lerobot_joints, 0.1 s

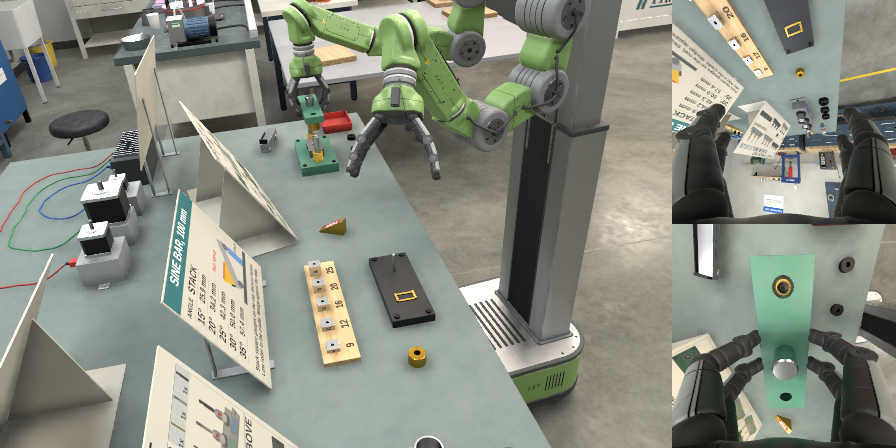R joints 7 0 90 25 115 153 -66, 542 -257 174, 0 0 -100, -99 10 0, 47, tips 19 -30 146, 18 32 146, -18 32 146, -18 -31 146. L joints 14 7 55 84 88 149 56, 535 435 285, 30 57 -77, -88 47 0, 126, tips 18 74 147, 18 -74 147, -18 -74 147, -18 74 147. Torso joints 753. Base. Camera 830 1263 737, -18 -82 -54, -96 26 -8
{"right_j1.pos": 7.4, "right_j2.pos": 0.4, "right_j3.pos": 90.3, "right_j4.pos": 24.6, "right_j5.pos": 115.3, "right_j6.pos": 153.4, "right_j7.pos": -66.3, "right_grip.pos": 37, "right_thumb_x.pos": 18.6, "right_thumb_y.pos": -30.5, "right_thumb_z.pos": 145.7, "right_index_x.pos": 18.4, "right_index_y.pos": 32.1, "right_index_z.pos": 146.0, "right_middle_x.pos": -18.4, "right_middle_y.pos": 32.0, "right_middle_z.pos": 146.3, "right_ring_x.pos": -18.4, "right_ring_y.pos": -30.5, "right_ring_z.pos": 145.9, "left_j1.pos": 14.4, "left_j2.pos": 6.9, "left_j3.pos": 55.5, "left_j4.pos": 83.7, "left_j5.pos": 88.4, "left_j6.pos": 148.7, "left_j7.pos": 56.1, "left_grip.pos": 100, "left_thumb_x.pos": 18.4, "left_thumb_y.pos": 74.0, "left_thumb_z.pos": 146.6, "left_index_x.pos": 18.4, "left_index_y.pos": -74.1, "left_index_z.pos": 146.5, "left_middle_x.pos": -18.4, "left_middle_y.pos": -74.1, "left_middle_z.pos": 146.5, "left_ring_x.pos": -18.4, "left_ring_y.pos": 74.1, "left_ring_z.pos": 146.5, "t1.pos": 753.3, "forward.pos": 0.0, "left.pos": 0.0, "turn_left.pos": 0.0}

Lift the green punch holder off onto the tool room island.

{"right_j1.pos": 7.3, "right_j2.pos": 1.6, "right_j3.pos": 92.4, "right_j4.pos": 21.8, "right_j5.pos": 113.8, "right_j6.pos": 155.1, "right_j7.pos": -67.8, "right_grip.pos": 25, "right_thumb_x.pos": 18.6, "right_thumb_y.pos": 11.6, "right_thumb_z.pos": 124.7, "right_index_x.pos": 18.4, "right_index_y.pos": -25.0, "right_index_z.pos": 110.7, "right_middle_x.pos": -18.4, "right_middle_y.pos": -25.1, "right_middle_z.pos": 110.7, "right_ring_x.pos": -18.4, "right_ring_y.pos": 25.5, "right_ring_z.pos": 111.8, "left_j1.pos": 14.5, "left_j2.pos": 6.7, "left_j3.pos": 55.4, "left_j4.pos": 83.9, "left_j5.pos": 88.5, "left_j6.pos": 148.6, "left_j7.pos": 56.1, "left_grip.pos": 100, "left_thumb_x.pos": 18.4, "left_thumb_y.pos": 74.0, "left_thumb_z.pos": 146.6, "left_index_x.pos": 18.4, "left_index_y.pos": -74.1, "left_index_z.pos": 146.5, "left_middle_x.pos": -18.4, "left_middle_y.pos": -74.1, "left_middle_z.pos": 146.5, "left_ring_x.pos": -18.4, "left_ring_y.pos": 74.1, "left_ring_z.pos": 146.5, "t1.pos": 753.8, "forward.pos": 0.1, "left.pos": -0.1, "turn_left.pos": 0.0}
